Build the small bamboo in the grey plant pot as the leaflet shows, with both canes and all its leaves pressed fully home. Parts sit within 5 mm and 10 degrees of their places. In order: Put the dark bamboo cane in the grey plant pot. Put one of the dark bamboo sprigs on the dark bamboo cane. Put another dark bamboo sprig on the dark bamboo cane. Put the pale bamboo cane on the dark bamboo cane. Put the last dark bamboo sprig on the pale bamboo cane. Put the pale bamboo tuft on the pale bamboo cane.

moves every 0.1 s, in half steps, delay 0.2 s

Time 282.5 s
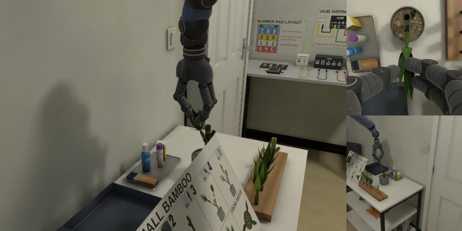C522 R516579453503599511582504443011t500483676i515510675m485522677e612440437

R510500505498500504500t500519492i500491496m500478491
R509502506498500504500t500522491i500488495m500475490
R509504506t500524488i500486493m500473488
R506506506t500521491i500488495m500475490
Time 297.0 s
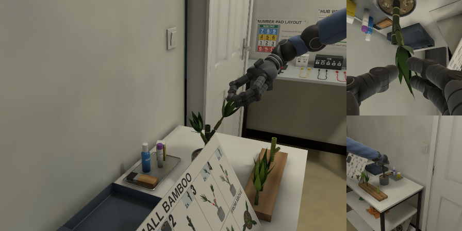C522 R550576479427551455550495414013t500480675i515512677m485519678e698472457

R492508495
R493506497m500474489
R494506494
hold
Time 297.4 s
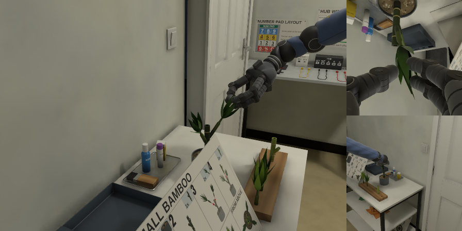C522 R550577479427551455550495414013t500480675i515512677m485519678e697473458

hold
hold
R499506496498500501500
R505504497498500504500
R509502499499500506500
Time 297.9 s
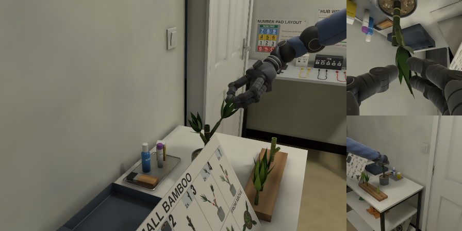C522 R550577479427551454550495414013t500480675i515512677m485519678e698473458

R509502499
R506500498499500503500
hold
hold
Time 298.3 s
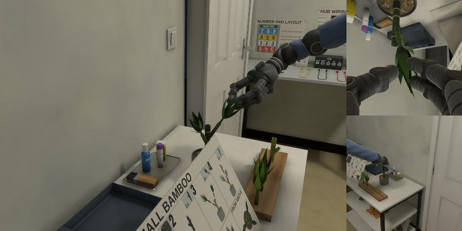C522 R551578479426548454550495414013t500480675i515512677m485519678e699475458

hold
hold
R502496496
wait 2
R502498499
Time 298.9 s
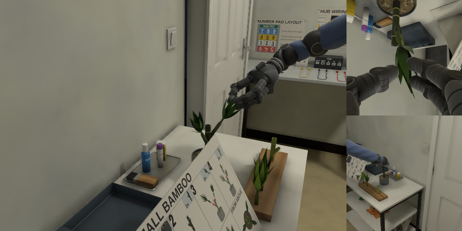C522 R551578479425548454550495414013t500480675i515512677m485519678e700475458

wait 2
Rt500515494i500489496m500486495
Rt500501500i500499500m500499500
Rt500499500i500501500m500501500
Rt500498500i500503500m500503500
Rt500497499i500503499m500503499
Rt500492500i500513500m500508500
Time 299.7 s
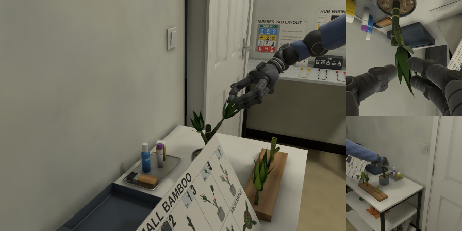C522 R552578479425548454550495414018t500477676i515514678m485522678e700475458

Rt500485501i500522500m500513500
Rt500490501i500521500m500510500
Ri500510500
Rm500501500
Ri500498500
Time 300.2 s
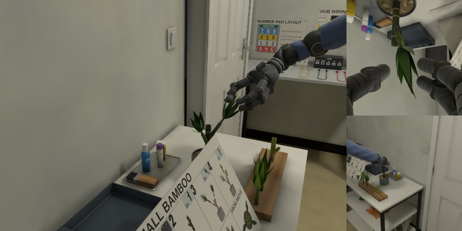C522 R552578479425548454550495414046t500465676i515534678m485533678e700475458

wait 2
R516486506
R531476515
R545468526
R551468527499500498500t500504500i500497500m500496500
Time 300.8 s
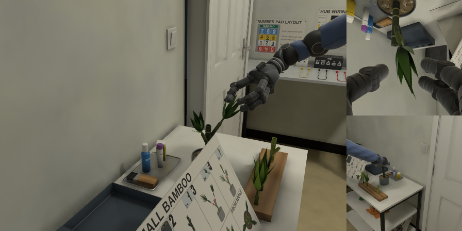C522 R554576480425548454550495414046t500465676i515534678m485533678e702473456

R558470527495508484500t500505500i500491500
R560480523488516467500i500496500m500495500
R552496514484526453500t500505500i500496500m500496500
R540512503484532446500t500505500i500497500m500496500
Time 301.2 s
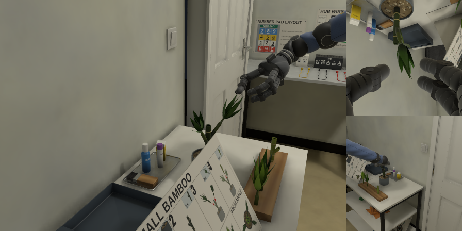C522 R565571486427552456546489412038t500469676i515529678m485530678e707465452

R531518496486536445500t500502500i500499500m500499500
R526520495486540445500t500511497i500491498m500491498
R526518495488544445500t500504499i500498500m500497500
R527518497492546448500t500512496i500491498m500491498
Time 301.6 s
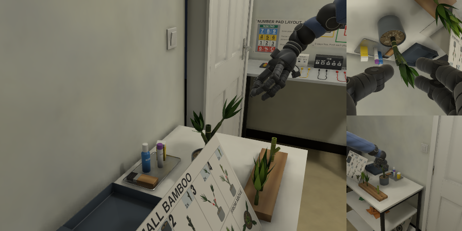C522 R574575487441572464516466407031t500473676i515526678m485527678e701452447

R526516495496546450500t500495502i500502501m500502501
R526518495499548451500i500503501
R526518495501552454500
R527520494505554456500
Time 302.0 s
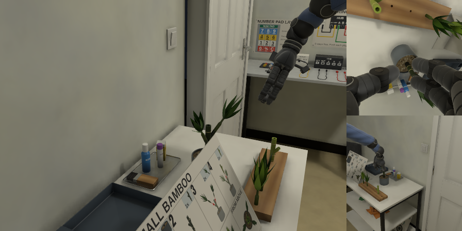C522 R580580487461589475471463412019t500479675i515521677m485521677e692442445

R531522496509554459500
R533526495512554459500
R531534496512550464500
R528542496512544471500
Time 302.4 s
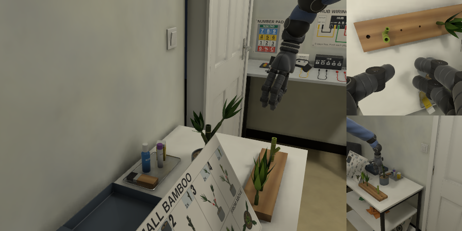C522 R587585487483598490431481430028t500474677i515524678m485524678e681437444

R518548495510526482500
R508544497505510492500
R502526496
hold
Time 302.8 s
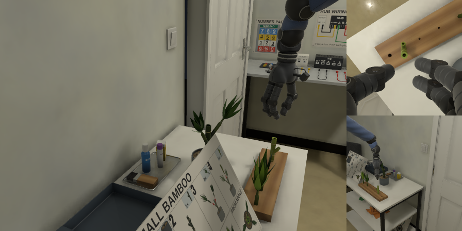C522 R592595487499600499413499450028t500474677i515525678m485524678e672440447

R503496498
hold
hold
hold
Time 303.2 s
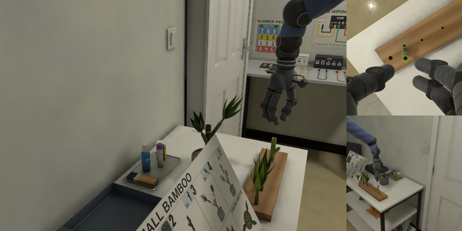C522 R592597487499600499413499450028t500474677i515525678m485524678e672441448

R502516499
R502534499500502500500
R503550498
R503554498
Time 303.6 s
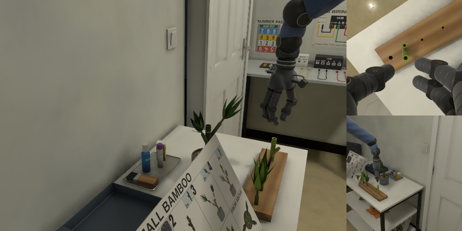C522 R592599487499600499413499450028t500474677i515525678m485524678e671443449

R503554498
R502550496
R501542497
R501532497
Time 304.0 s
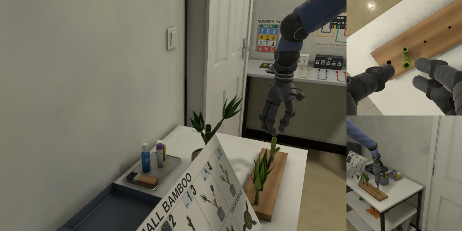C522 R592611487500600498413499451028t500474677i515525678m485524678e668450453

R502520499
R503512498
hold
hold
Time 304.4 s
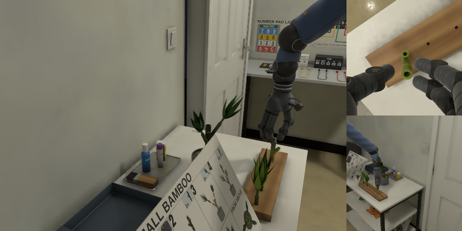C522 R592618487500600498413499451028t500474677i515525678m485524678e667454455

R502496499
Rt500505500i500496500m500496500
hold
Rt500505500i500496500m500496500
Rt500505500i500496500m500496500
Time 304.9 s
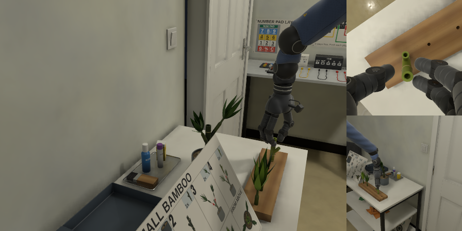C522 R592618487499600499413499451024t500476677i515523678m485523678e667454455

Rt500505500i500496500m500496500
Rt500505500i500496500m500496500
Rt500505500i500496500m500495500
Rt500505500i500496500m500496500
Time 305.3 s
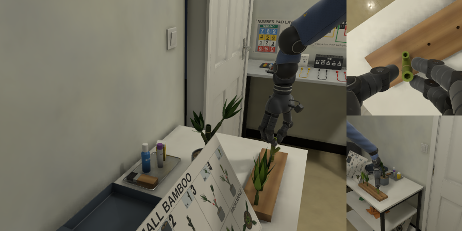C522 R592618487499600499413499451013t500482677i515518678m485518678e667454455

Rt500505500i500496500m500495500
Rt500501500i500496500m500499500
Ri500495501m500500499
Rt500499499i500495500m500500499
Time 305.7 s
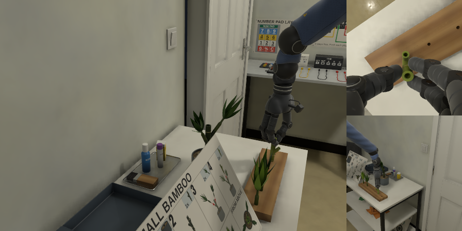C522 R592618487499600499413499451005t500487677i515514678m485515679e667454455

Ri500494500
Rt500505499i500498499m500498500
Rt500509497i500495497m500495498
Rt500511496i500495497m500494498
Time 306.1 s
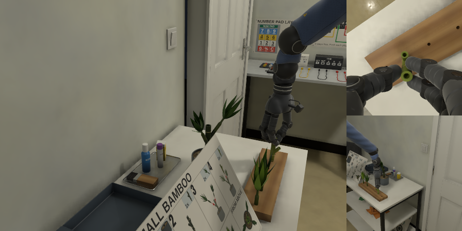C522 R592618487499600499413499451005t500485677i515510679m485515678e667454455

R502494499t500508496i500494497m500493497
R502488499t500507497i500496498m500492497
R502478499
R502470496i500497499
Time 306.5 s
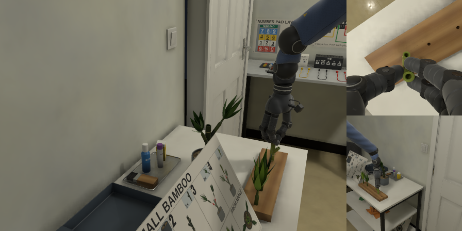C522 R592618487499600499413499451000t500489676i515508677m485515678e667454455

R502462496
R502454499
R502458499
hold
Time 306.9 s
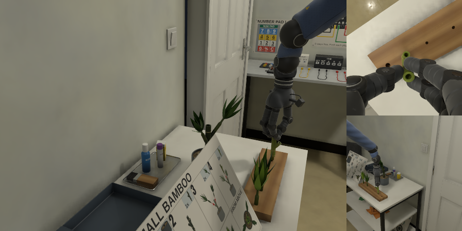C522 R592611487499600499413499451000t500489676i515508677m485515678e669449453

hold
R502498499
hold
R495484503502498499500
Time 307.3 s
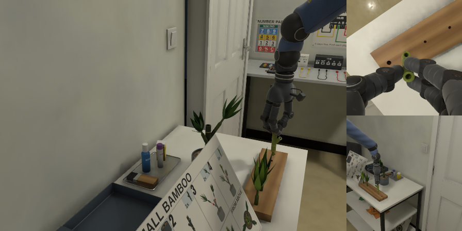C522 R592608487499600499413499451000t500489676i515508677m485515678e670448452

R485462514502492499500
R467448531500478500500
R449450550500460500500
R435458561499444498500t500508497m500491497
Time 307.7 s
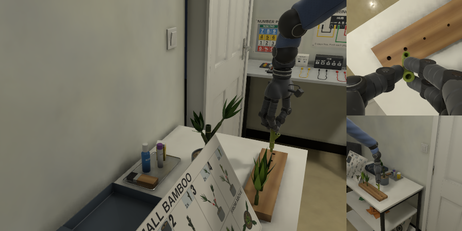C522 R588602491500600499417499445000t500489676i515508677m485515678e668446451

R432464561499436498500t500509496m500490496
R434464552500434500500t500510496i500496499m500489496
R437462546502434499500m500488496e415498491
R440460536502434499500i500495498e412494486
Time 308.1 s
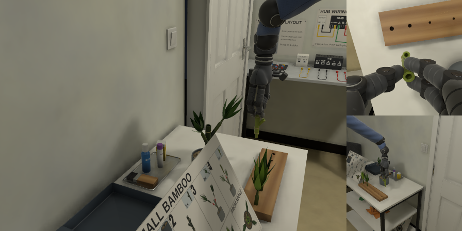C522 R575595503501600498448499415000t500489676i515509677m485514678e653445450

R439460530500434500500e415494483
R440460525500434500500e419496481
R440462518500434500500e419496478
R441460508500434500500e423492474
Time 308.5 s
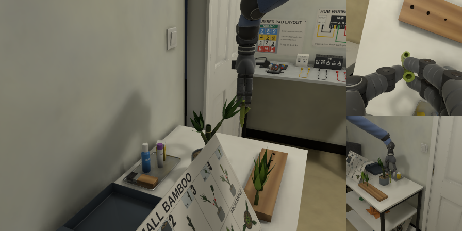C522 R562588511502600499493499400000t500489676i515508677m485514678e636442446

R440456496498434501500e425488470
R444456484498434501500
R448458472500434500500
R453460461500434500500
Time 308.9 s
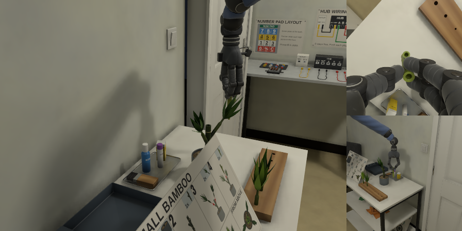C522 R549580511503600499540498409000t500489676i515508677m485514678e621437438

R455460453497434499500i500497499m500488495
R458460446497434499500
R461462440497434499500
R465462432497436499500
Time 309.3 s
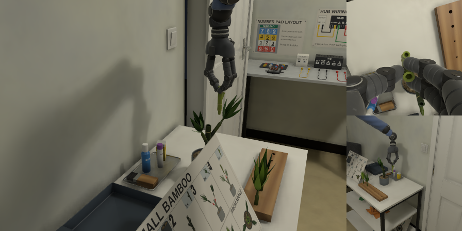C522 R539572503504600500578496438000t500489676i515508677m485514678e611429428

R468462425497436499500e470474457
R471464419496436501500e491480475
R472466413494440499500e507488493
R474472416496450498500e513498506
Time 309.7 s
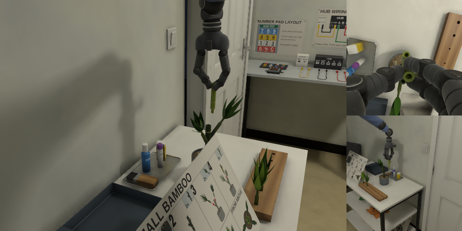C522 R532565488505600500598495481000t500489676i515508677m485514678e607420418

R477486424497462499500e513508516
R485506443497476499500t500508496i500498499m500489495e509522528
R494524473t500507497i500499500e498534534
R501528490m500490496e491532527
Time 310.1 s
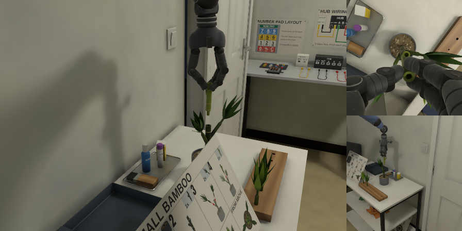C522 R527563473505600500599495510000t500489676i515508677m485514678e611419419

Re489522517
hold
hold
hold
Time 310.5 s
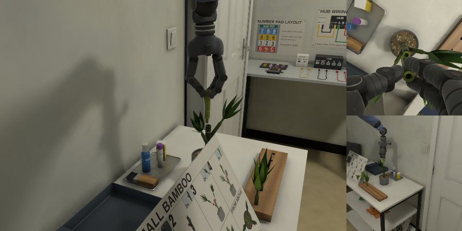C522 R526567472505600499599495511000t500489676i515509678m485514678e611422422

hold
hold
R503496501
hold
